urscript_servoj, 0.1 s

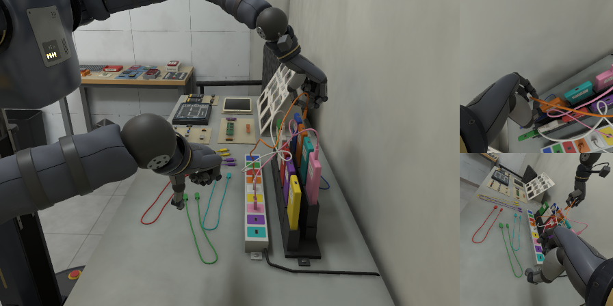R joints 17 58 -22 112 96 -61 -40, 446 -218 913, 0 24 -97, 42 88 22, 44, tips 15 6 120, 15 87 121, 6 43 74, -10 40 66, -21 39 59. L joints 105 13 -122 69 82 -50 67, 699 65 981, -4 -1 -100, -100 -3 4, 0, tips 17 -38 107, 19 -53 109, 7 -45 62, -10 -43 56, -22 -42 50. Torso joints 705. Base. Camera 536 -781 1265, -3 90 -44, 100 4 1
servoj([0.2919, 1.0205, -0.3777, 1.9500, 1.6696, -1.0731, -0.6918]) # right
rq_move(139) # right
set_thumb([0.015, 0.006, 0.120]) # right
set_index([0.015, 0.087, 0.121]) # right
set_middle([0.006, 0.043, 0.074]) # right
set_ring([-0.010, 0.040, 0.066]) # right
set_little([-0.021, 0.039, 0.059]) # right
servoj([1.8317, 0.2224, -2.1326, 1.1989, 1.4286, -0.8812, 1.1611]) # left
rq_move(255) # left
set_thumb([0.017, -0.038, 0.107]) # left
set_index([0.019, -0.053, 0.109]) # left
set_middle([0.007, -0.045, 0.062]) # left
set_ring([-0.010, -0.043, 0.056]) # left
set_little([-0.022, -0.042, 0.050]) # left
set_torso([0.705])
set_base([0.000, 0.000, 0.0000])

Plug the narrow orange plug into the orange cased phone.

servoj([0.2933, 1.0208, -0.3774, 1.9498, 1.6714, -1.0747, -0.6904]) # right
rq_move(137) # right
set_ring([-0.010, 0.040, 0.065]) # right
servoj([1.8178, 0.2157, -2.1434, 1.1899, 1.4132, -0.8642, 1.1726]) # left
set_thumb([0.019, -0.051, 0.100]) # left
set_index([0.022, -0.040, 0.101]) # left
set_middle([0.007, -0.046, 0.062]) # left
set_ring([-0.010, -0.043, 0.055]) # left
set_base([0.000, 0.000, -0.0003])
